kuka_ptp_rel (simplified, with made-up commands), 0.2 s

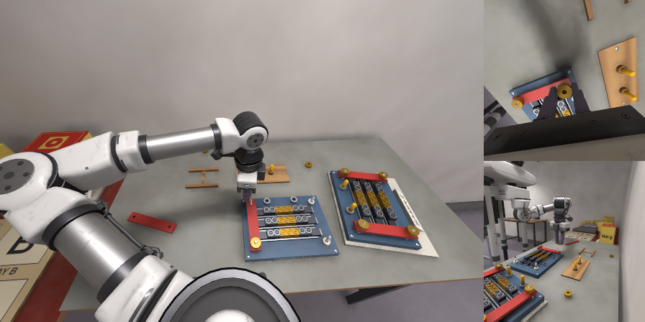R joints -56 103 80 135 74 88 -156, 564 -76 97, 0 0 -100, 97 -23 0, 27. Torso joints 608. Base. Camera 250 -12 551, 70 -11 -71, -15 -99 0

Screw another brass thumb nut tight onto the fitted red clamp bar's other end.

PTP_REL {A1 1.56, A2 -0.19, A3 1.73, A4 0.95, A5 1.42, A6 -1.36, A7 -2.52}
GRIP(19.0)
